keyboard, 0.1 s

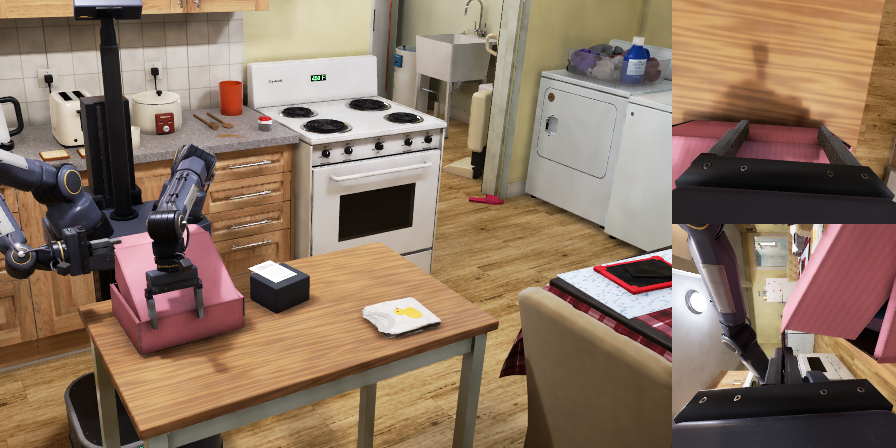R -527 755 1643, 86 0 52, 4 100 -7, 2. L -344 861 1468, 10 98 -18, -86 -1 -52, 99. Base. Camera 943, 1 38 92, 100 -3 0

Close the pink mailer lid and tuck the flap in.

R> f2 s1 k2 l1 z2
